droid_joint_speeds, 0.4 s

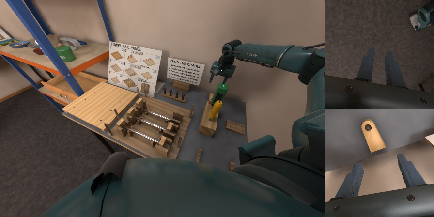R joints 100 64 -113 70 -91 72 -121, 525 -531 136, 13 -15 -98, 79 61 1, 60. L joints 84 100 -85 128 -90 89 -18, 288 418 167, -1 1 -100, -71 -70 0, 20. Torso joints 361. Base. Head -20 48. Camera 103 -27 527, 63 -23 -74, -34 -94 0

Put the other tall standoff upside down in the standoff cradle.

[-0.35, -0.12, -0.01, -0.29, 0.00, -0.41, -0.31, 0.46, 0.00, 0.00, 0.00, 0.00, 0.00, 0.00, 0.00, 0.82, 0.000, 0.000, 0.000, 0.000, 0.00, 0.00]
